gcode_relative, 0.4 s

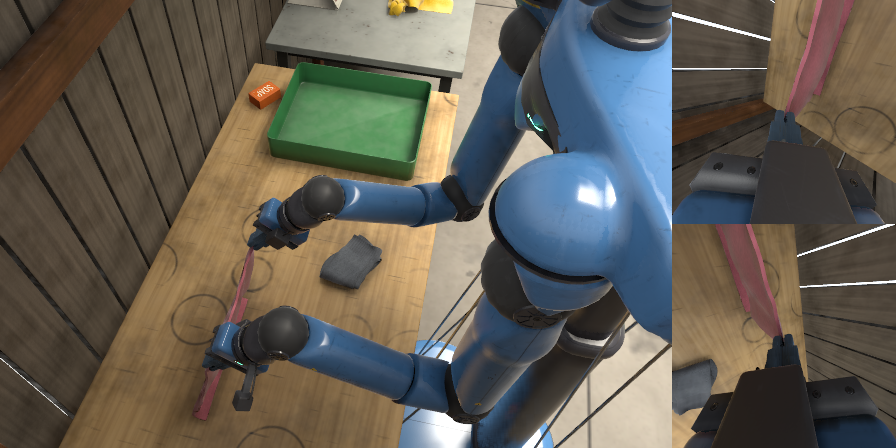R 520 -20 274, 63 0 -78, 78 0 63, 4. L 521 239 274, 63 0 -77, -77 1 -63, 3. Base. Camera 223 586 1222, 13 -58 -81, -98 -21 0

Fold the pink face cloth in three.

T1 G91 G1 X-62.6 Y-0.1 Z-65.1 A0.4 B9.7 C0.0 S6.0
T2 G91 G1 X-61.9 Y0.0 Z-64.5 A0.1 B10.1 C0.4 S0.0
